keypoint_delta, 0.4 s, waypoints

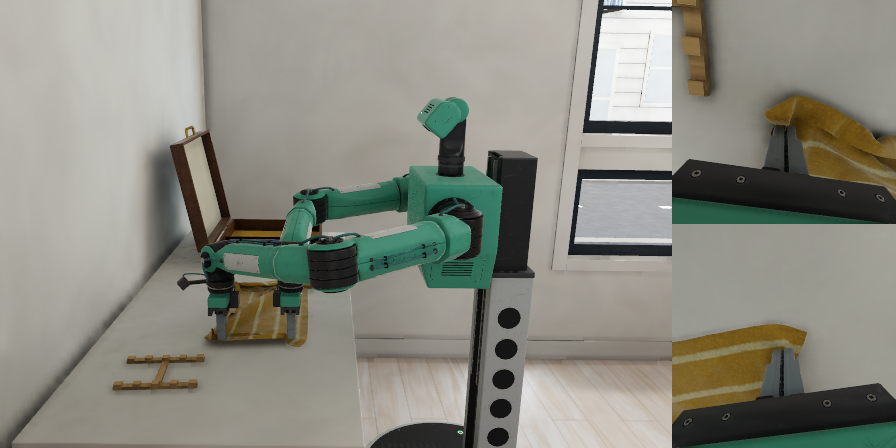R -103 662 1416, 0 100 -1, 1 -1 -100, 2. L -279 663 1406, -1 100 1, -2 -1 100, 2. Base. Camera 686, 0 25 97, 100 -2 0

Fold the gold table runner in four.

R501483505500499506500499497 L501483506499499504499499495 B500500500
